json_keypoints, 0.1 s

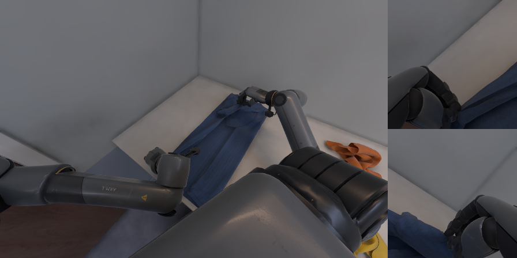R 429 -514 905, 43 4 -90, 90 10 43, 0, tips 17 49 119, 25 59 125, 6 55 124, -13 51 121. L 361 -46 850, 6 1 -100, -95 -30 -6, 0, tips 15 -48 120, 24 -55 124, 6 -57 125, -13 -50 121. Base. Head -31 52. Camera 115 -40 1349, 53 -32 -78, -52 -85 0
{"right": {"points": [377.9, -518.9, 1013.6, 420.2, -515.5, 900.9, 438.2, -513.5, 909.5], "thumb": [16.9, 49.1, 119.3], "index": [24.6, 59.3, 125.0], "middle": [5.6, 55.0, 123.7], "ring": [-12.9, 50.9, 120.6]}, "left": {"points": [354.5, -47.8, 970.2, 351.8, -49.4, 849.8, 370.9, -43.4, 851.0], "thumb": [15.2, -48.1, 120.0], "index": [24.2, -55.2, 124.1], "middle": [5.6, -57.0, 125.4], "ring": [-12.8, -50.2, 121.3]}, "base": [0.0, 0.0, 0.000], "head": [-0.548, 0.901]}

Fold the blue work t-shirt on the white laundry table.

{"right": {"points": [357.0, -525.9, 982.9, 403.4, -522.1, 871.8, 421.1, -520.5, 881.1], "thumb": [21.3, 72.1, 106.0], "index": [22.7, 36.4, 114.5], "middle": [5.6, 45.4, 118.8], "ring": [-13.0, 50.9, 120.6]}, "left": {"points": [349.3, -50.0, 963.2, 348.4, -50.8, 842.8, 367.4, -44.8, 844.2], "thumb": [21.7, -73.2, 105.4], "index": [22.4, -36.1, 115.3], "middle": [5.6, -43.3, 119.0], "ring": [-13.0, -50.5, 121.2]}, "base": [-0.1, 0.0, 0.000]}
